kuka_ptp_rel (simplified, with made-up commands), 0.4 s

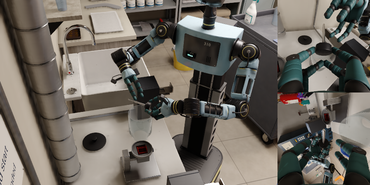R joints 20 41 -7 119 -97 73 -10, 494 -140 294, 40 77 -50, -50 -28 -82, 60, tips 19 -38 131, 19 38 131, -19 38 131, -19 -39 131. L joints 37 11 -28 92 78 -78 62, 501 -59 249, 2 -89 -46, -93 -18 31, 34, tips 18 25 130, 19 -26 131, -19 -5 125, -19 6 125. Torso joints 791. Base. Camera 1352 456 1131, -65 -44 -62, -56 83 -1

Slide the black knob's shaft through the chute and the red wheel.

R: PTP_REL {A1 -0.10, A2 -0.08, A3 0.20, A4 -1.24, A5 0.73, A6 -0.11, A7 -2.99}
R: GRIP(58.0)
R: SET_thumb({thumb_x 0.0, thumb_y 2.3, thumb_z -0.5})
R: SET_index({index_x 0.0, index_y -2.4, index_z 0.1})
R: SET_middle({middle_x 0.0, middle_y -3.3, middle_z 0.0})
R: SET_ring({ring_x 0.0, ring_y 3.3, ring_z 0.0})
L: PTP_REL {A1 -1.09, A2 0.95, A3 0.23, A4 1.73, A5 -0.80, A6 0.64, A7 0.39}
L: GRIP(19.5)
